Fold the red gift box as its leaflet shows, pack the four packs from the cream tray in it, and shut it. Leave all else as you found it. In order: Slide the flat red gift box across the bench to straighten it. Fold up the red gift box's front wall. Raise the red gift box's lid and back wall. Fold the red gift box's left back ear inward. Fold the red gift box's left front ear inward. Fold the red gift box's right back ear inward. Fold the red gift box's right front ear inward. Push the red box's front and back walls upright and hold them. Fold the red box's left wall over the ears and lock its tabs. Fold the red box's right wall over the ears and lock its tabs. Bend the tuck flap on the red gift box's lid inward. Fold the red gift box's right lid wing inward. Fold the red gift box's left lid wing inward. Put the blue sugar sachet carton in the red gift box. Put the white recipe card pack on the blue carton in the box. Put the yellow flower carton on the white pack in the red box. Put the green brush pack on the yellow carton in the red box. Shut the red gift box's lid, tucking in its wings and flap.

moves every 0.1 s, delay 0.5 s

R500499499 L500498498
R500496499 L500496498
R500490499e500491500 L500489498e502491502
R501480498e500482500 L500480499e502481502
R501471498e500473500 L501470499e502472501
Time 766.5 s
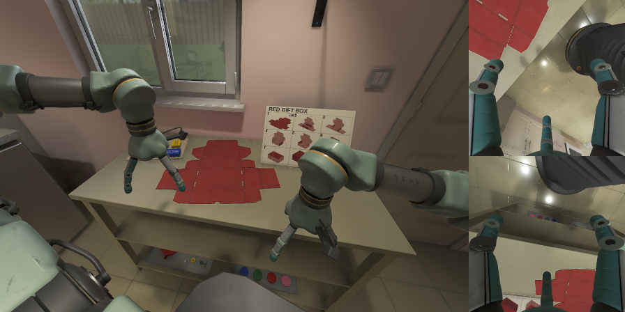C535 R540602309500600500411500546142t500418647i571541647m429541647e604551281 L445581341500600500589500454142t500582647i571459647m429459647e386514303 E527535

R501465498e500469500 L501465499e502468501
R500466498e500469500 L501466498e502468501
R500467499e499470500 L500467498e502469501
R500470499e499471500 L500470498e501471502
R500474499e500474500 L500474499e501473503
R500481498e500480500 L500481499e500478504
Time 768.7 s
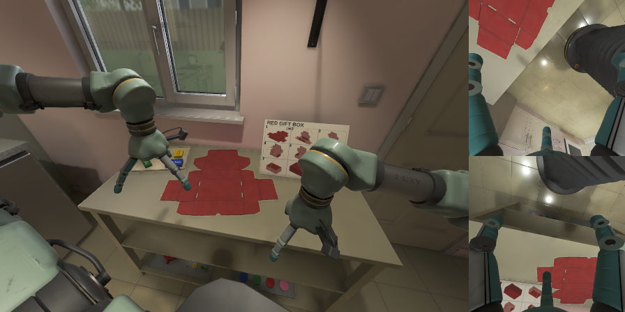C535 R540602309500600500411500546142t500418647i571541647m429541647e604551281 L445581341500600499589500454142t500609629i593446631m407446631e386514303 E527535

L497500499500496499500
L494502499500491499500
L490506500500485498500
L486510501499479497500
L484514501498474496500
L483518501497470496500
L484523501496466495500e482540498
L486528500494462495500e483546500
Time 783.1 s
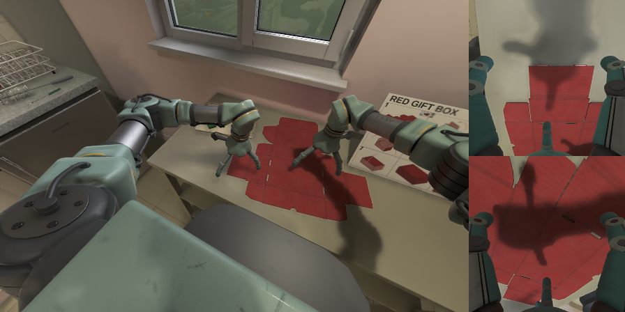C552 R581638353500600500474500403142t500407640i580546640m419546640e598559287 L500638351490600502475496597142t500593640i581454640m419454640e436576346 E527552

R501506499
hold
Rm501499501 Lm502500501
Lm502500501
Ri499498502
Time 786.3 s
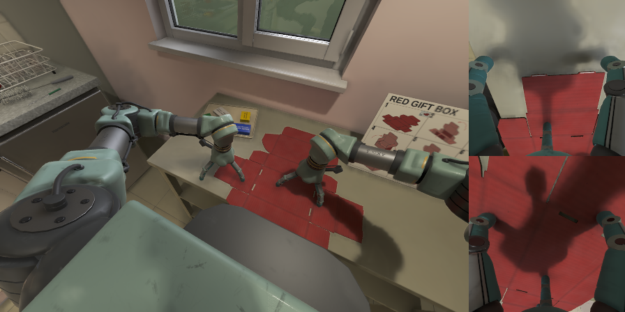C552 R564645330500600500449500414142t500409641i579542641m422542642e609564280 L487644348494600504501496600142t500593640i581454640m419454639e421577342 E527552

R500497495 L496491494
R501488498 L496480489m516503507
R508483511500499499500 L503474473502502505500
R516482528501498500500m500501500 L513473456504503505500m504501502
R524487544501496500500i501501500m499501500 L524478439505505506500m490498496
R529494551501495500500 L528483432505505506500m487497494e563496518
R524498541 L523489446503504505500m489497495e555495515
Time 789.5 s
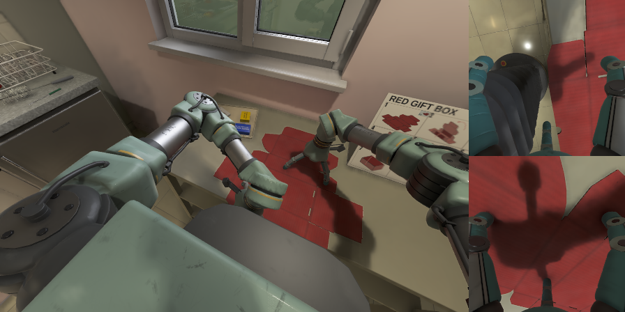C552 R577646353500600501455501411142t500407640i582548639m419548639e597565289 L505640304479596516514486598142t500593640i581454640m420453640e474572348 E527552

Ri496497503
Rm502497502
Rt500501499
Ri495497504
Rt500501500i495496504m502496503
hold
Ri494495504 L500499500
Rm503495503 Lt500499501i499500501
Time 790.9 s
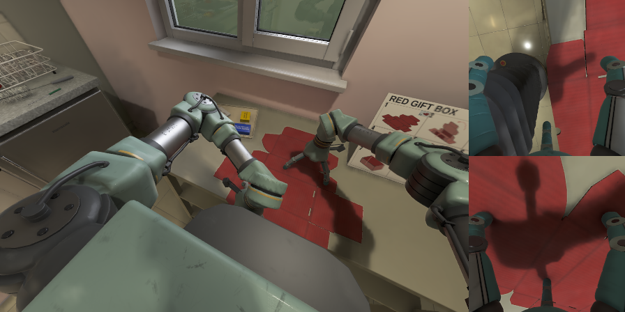C552 R577646353500600500455500411142t500406639i582547639m419547640e596565289 L505641304479596516514487598142t500592641i580454640m420454641e474572348 E527552

Rm504495503
Rt500503501
Rm504495503 L500501501502500500500
Ri493494505 L502505504505501499500e508496499
Ri492494505 L504507507506501499500e510494499
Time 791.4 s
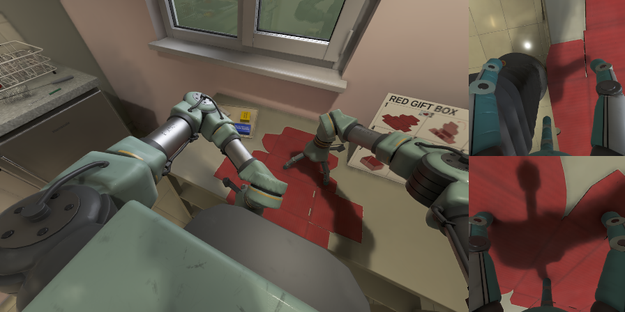C552 R577646353500600500455500411142t500406640i581547639m419547639e596565289 L505641304479596516513487598142t500582647i572459647m429459647e474572348 E527552

L506506510e507490501
Rm504494504 L505500510502500500500e503488502
Rt500504502 L504492508
Rm505494504 L503483506499499501500
Ri492494505 L503474505498499501500m499504500
L503464506497497501500
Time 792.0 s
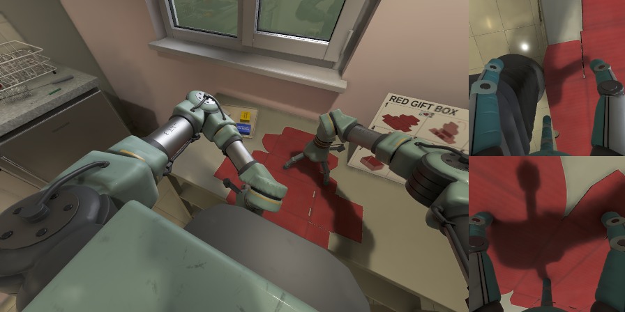C552 R577646353500600500455500411142t500406639i581547639m419547639e596565289 L506642306480596521514482597142t500582647i571459647m429459647e476570347 E527552

L504454507496494501500m498505500
Rt500505503 L505447510496491501500
Ri492494505m506495504 L507442513497489501500m497506500
L509440518498488501500m497507500
Ri491494505 L512438522500487500500m496507500
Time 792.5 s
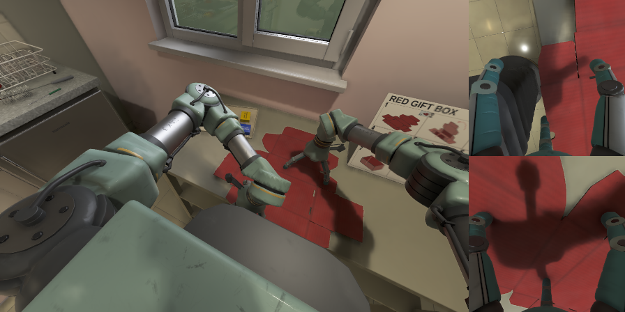C552 R577646353500600500455500411142t500406639i581547640m418546640e596565289 L507637308479596519515483598142t500582647i571459647m431455646e476564349 E527552

Rm507496504 L515439529501488499500m495508500
L519442535502491499500
Rt500506503 L521448540m494508500
L522455541m494509500
L515471529m493509500
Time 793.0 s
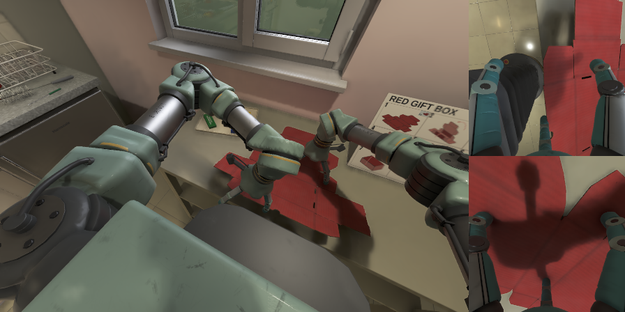C552 R577646353500600500454500411142t500406640i581547640m418546640e596565289 L509616313475596513504488599142t500582647i571459647m433454646e472550351 E527552

Rm507497503 L504492507m494509500
L491515483
Rm508497504 L482534465
Rt500507503 L478547458500502500500m498504500
L479555459499505501500m499503500
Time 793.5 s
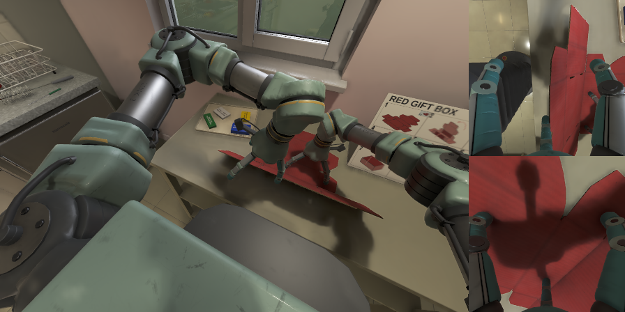C552 R577646353500600500454500411142t500406640i581546640m419546640e596565289 L516598326476596512498487599142t500582647i571459647m428460647e468534350 E527552

Rt500507504 L481554463498507501500
L484547466499507501500m500503500
Ri491494506 L487534472m500502500
Rm508497505 L491520481m502498500
Lm503495500
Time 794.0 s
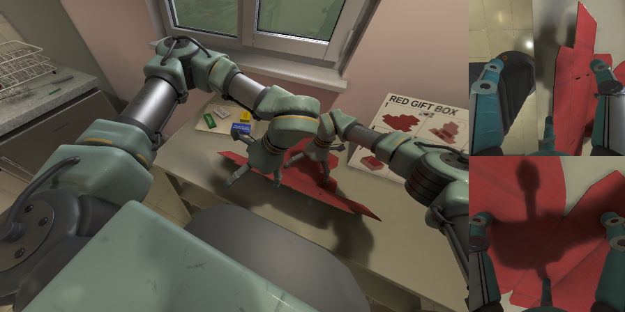C552 R577646353500600500454500411142t500407640i581547640m419546639e596565289 L510609316476596513499486599142t500582647i571459647m425463646e470544351 E527552

Rt500506503 Lm503495500
Ri490493505 Lm502496500
hold
Lm500499500
R499503497t500511506i490494506m508495505
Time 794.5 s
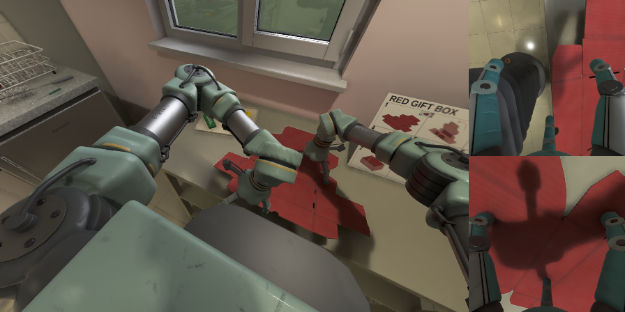C552 R577646353500600500454500411142t500407640i581547640m419547640e596565289 L505621306476596514506487599142t500582647i571459647m427463647e474555350 E527552

R499492497i490494507m506496504
R495483491502499499500t500506504 L500499499
R488475481506499497500t500505503i494496504m506497504
R479469470510500495500t500503501i495497503m505498503
R472467459514500493500t500503501m504498503
R467469453516500492500t500503501m503498502
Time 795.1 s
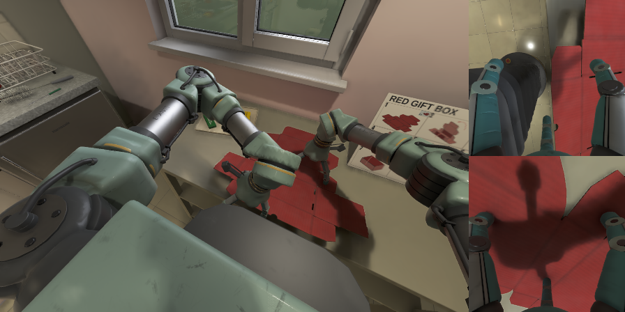C552 R577645353500600500454500411142t500408641i580547640m419546640e596564289 L505622306476596514506487599142t500582647i571459647m429459647e474556350 E527552

R468480454515500493500i494497502m505497502
R471492460513500494500t500512504i482490506m518489506 L500501499500501500500
R480507472509500496500t500500501i501501499m500499500 L499512498500504499500
R488517484m495503498 L497524495500507497500
R494522492t500495498 L496534494500507497500
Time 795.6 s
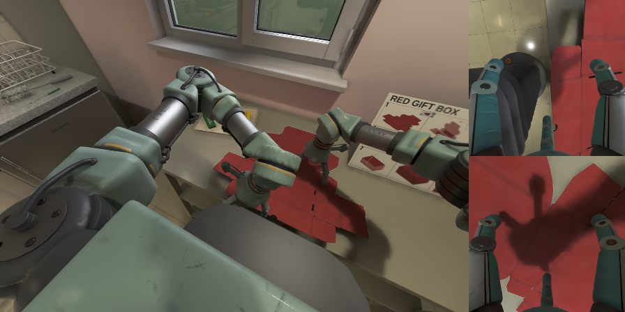C552 R571637344506599510455512412142t500417646i571541647m427542646e606556282 L505622305476596514506487599142t500582647i571459647m429459647e474556349 E527552

R497522497 L497538494501506498500
R499521499 L498539496
R499520499i501500500 L499537497501502500500
R500515499 L500528498
L500517499
